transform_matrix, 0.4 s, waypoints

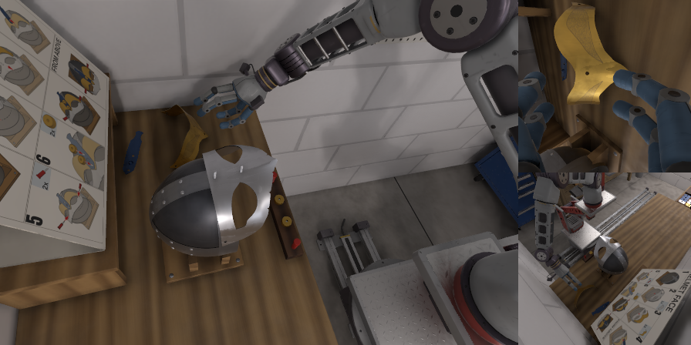R 687 -592 80, 71 2 -71, -71 -5 -71, 68, tips 19 -67 147, 18 17 147, -18 16 147, -18 -66 146. Base. Camera 821 -40 702, -26 -49 -83, -95 26 15
matrix: 0.049 -0.707 0.705 0.687 -0.999 -0.051 0.018 -0.592 0.023 -0.705 -0.709 0.080; gripper: 0.068; thumb: 0.019 -0.067 0.147; index: 0.018 0.017 0.147; middle: -0.018 0.016 0.147; ring: -0.018 -0.066 0.146
base: 0.000 0.000 0.000

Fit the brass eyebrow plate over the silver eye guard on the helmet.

matrix: 0.046 -0.706 0.707 0.727 -0.999 -0.052 0.013 -0.592 0.027 -0.706 -0.707 0.030; gripper: 0.070; thumb: 0.019 -0.070 0.147; middle: -0.018 0.017 0.147
